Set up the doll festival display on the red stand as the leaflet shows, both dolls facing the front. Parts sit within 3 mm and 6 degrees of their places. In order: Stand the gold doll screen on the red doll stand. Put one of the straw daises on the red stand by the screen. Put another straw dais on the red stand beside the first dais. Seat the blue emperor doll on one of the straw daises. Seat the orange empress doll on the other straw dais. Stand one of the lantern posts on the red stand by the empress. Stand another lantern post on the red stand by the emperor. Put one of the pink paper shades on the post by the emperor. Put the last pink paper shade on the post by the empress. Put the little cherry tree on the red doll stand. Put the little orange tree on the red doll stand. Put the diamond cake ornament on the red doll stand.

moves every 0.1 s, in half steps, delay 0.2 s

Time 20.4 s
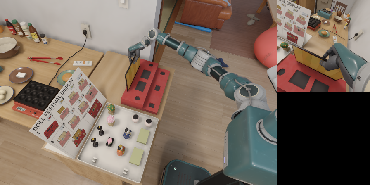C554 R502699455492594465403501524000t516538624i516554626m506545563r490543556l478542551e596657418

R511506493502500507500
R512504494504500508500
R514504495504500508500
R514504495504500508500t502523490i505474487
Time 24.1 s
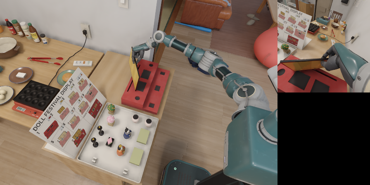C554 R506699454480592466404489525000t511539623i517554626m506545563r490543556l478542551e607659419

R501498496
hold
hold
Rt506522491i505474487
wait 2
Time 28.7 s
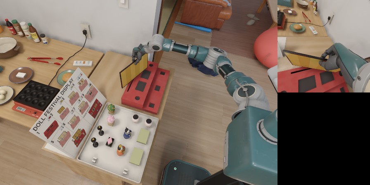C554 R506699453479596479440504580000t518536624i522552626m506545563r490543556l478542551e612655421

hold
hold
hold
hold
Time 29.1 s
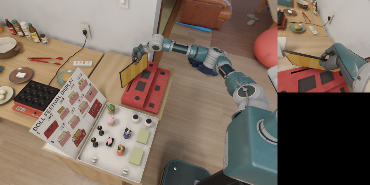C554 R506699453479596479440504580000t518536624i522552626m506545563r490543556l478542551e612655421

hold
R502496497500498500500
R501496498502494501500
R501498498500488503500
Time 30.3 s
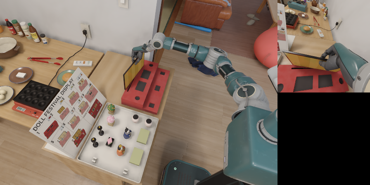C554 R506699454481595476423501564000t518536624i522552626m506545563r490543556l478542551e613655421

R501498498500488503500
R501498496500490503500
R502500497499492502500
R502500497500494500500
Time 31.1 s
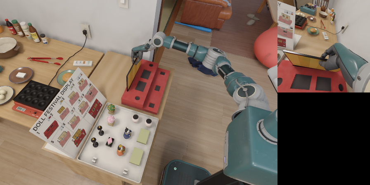C554 R506699454482595473414498552000t518536624i522552626m506545563r490543556l478542551e611656420

hold
hold
hold
R502498497
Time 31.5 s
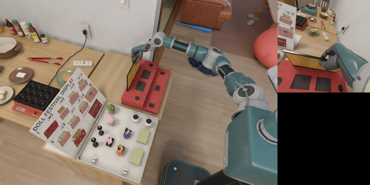C554 R506699454482595474414498551000t518536624i522552626m506545563r490543556l478542551e612656420

R502502497500498500500
R502504497
R501504498
R501504498
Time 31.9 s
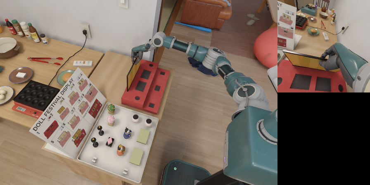C554 R506700454482595473414498551000t518536624i522552626m506545563r490543556l478542551e612656420

R502506497
R501508496
R501508496
R501510498
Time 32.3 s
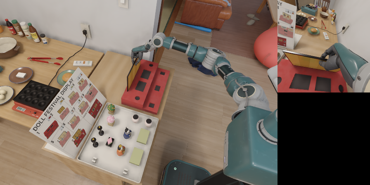C554 R506701454482595473414498550000t518536624i522552626m506545563r490543556l478542551e611656420

R502510497
R502508497
R501506496
R501504496
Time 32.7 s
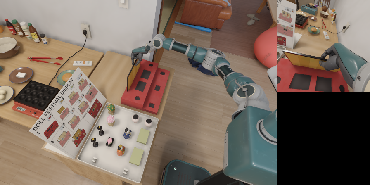C554 R506704454482595473414498550000t518536624i522552626m506545563r490543556l478542551e611657420

R501502496
R502500497
hold
hold
Rt502508497i497491496
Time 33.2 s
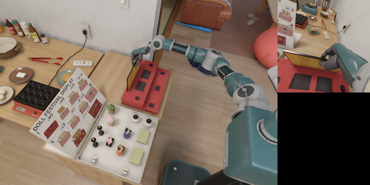C554 R506705454482595473414498550000t518536624i522552626m506545563r490543556l478542551e611658420

R501500498499500502500t499500500i500499500
R501500498500500500500t500499500i501501500
Rt501499500i502501500
Rt501498500i501502500
R502494497t500497500i500503500m500500501
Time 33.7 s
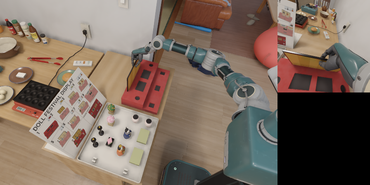C554 R506705454482595473414498550000t518535624i522554626m506545563r490543556l478542551e611658420

R506480499t499492500i498511500m500499505r500499502l500500503
R509462505t498487500i497515500m500498507r500498506l501498505
R516440502t498484500i496518500m500499507r500498505l500499503
R526430493t498483500i496518499m500500506r500497504l501498505
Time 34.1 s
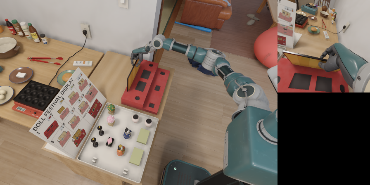C554 R506703454482595473414498550008t518529625i521561626m506544566r490542557l478542553e611657420

R538442458t499482500i497518499r500498503
R546466422499498502500t499488500i497512500m500500503r500499503
R540494394t500495500i499506500l500500502
R530512387497498500500i499502500r500500502
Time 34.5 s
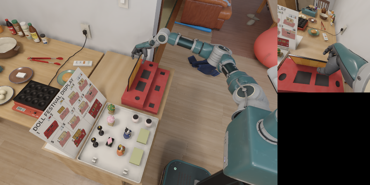C554 R512692450482595473414498550041t515508625i516584626m506543573r490539563l479539558e618652422

R515528383496496499500r500501502
R509536385
R503542386496496502500l501500500
R502544387493496502500
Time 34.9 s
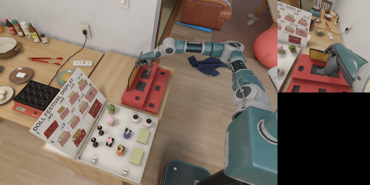C554 R517695428482594471413498549045t515506625i515588626m506543574r490540565l478539560e630645422

R499544388493496502500e491518498
R498546389494496501500
R498544389493494502500
R499546388493494502500
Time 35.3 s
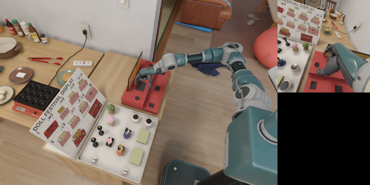C554 R517704406481593468412499547045t515506625i515588626m506543574r490540566l479539560e630647421

R501544389493494502500
R501544389493492502500
R502544390490492503500
R503544388490492503500
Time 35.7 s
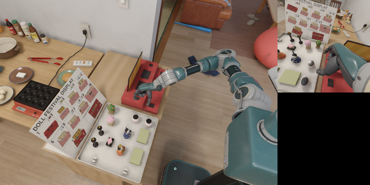C554 R517713384481591463410499543045t515506625i515588626m506543574r490540566l479539560e626656420

R503542388490494503500
R503542388492492504500
R503542388492492504500
R501542389490492503500e476570456
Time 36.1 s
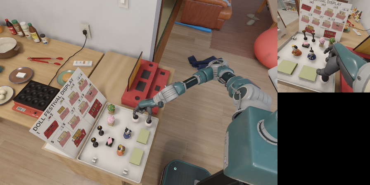C554 R517721362482588456408500539045t515506625i515588626m506543574r490540566l479539560e622670415

R497542391492494501500e474570449
R493544395493494502500e473568443
R491542407493496502500e477562444
R489540423496496502500
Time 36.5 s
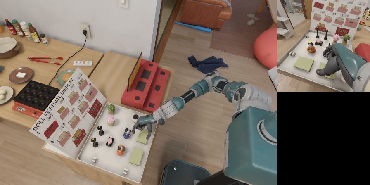C554 R516730339483585450406501534045t515506625i515588626m506543574r490540566l479539560e617685405

R490534444
R492528461499498502500
R498518480
hold
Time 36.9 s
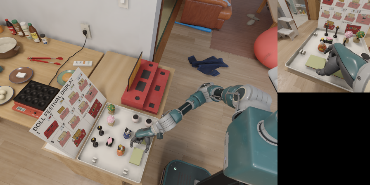C554 R514737325483583447405501531045t515506625i515588626m506543574r490540566l479539560e612696395

R501500498
hold
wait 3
R501500498
hold
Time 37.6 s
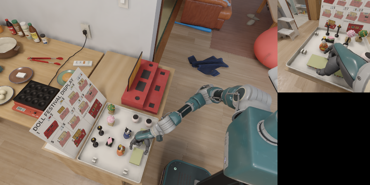C554 R514739324483583447405500531045t515506625i515588626m506543574r490540566l479539560e612698393

hold
R504486508t500504500i500496500
R507470521t500510500i500490500
R509452537t500510500i500489500
R511446551t500509500i500489500
R509446573t500509500i500495500
R510452591503500500500t500508500i500494500
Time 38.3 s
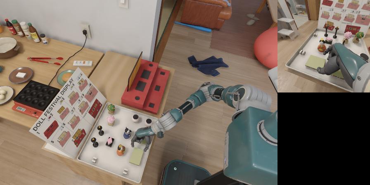C554 R515734328483583447405500531033t515514625i515579626m506543574r490540566l479539560e613694397

R507456605t500500499i500495499e527406569
R508458607506500499500t500505498i501488498m500500498r500500498l500500498
R506460609506500499500t500501500i500498500m500501500r500501500l500499500
R505462608506500499500t500507499i500496499m500500499r500500499l500500499
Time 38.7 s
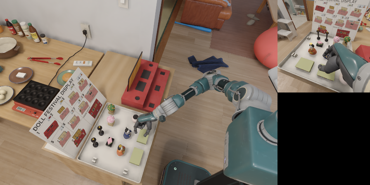C554 R517724346483584448405500531020t515522625i515571626m506543574r490540566l479539560e618680409

R506464609506500499500t499499501i499504501m500500501r500500501l500500501
R506464609506500499500t500500501
R506464609507500501500t500498501
R505464608507500501500
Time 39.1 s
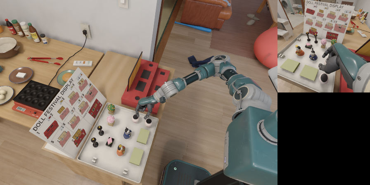C554 R518717368483586451405499531014t515526624i515567625m506543573r490540565l479539559e624662418

R505464608508500499500
R503464609508500499500
R503466609508500499500
R502466608508500499500
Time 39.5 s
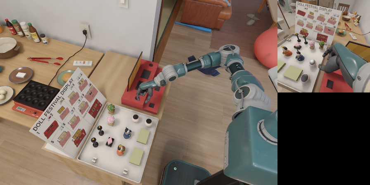C554 R519710391483588455405498531017t515524625i515569626m506543574r490540566l478539560e629649421

R499466608508500499500
R498466607510500500500
R495466608510500500500
R490466607510500500500
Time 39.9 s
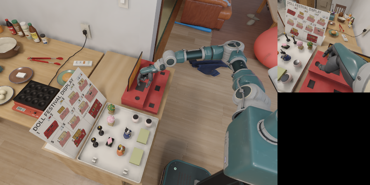C554 R519704414484590460405497531017t515524625i515570626m506543574r490540566l478539560e631644422

R483468606507500501500
R478470602507502501500
R474474592506502499500
R475482574506500499500e436520498
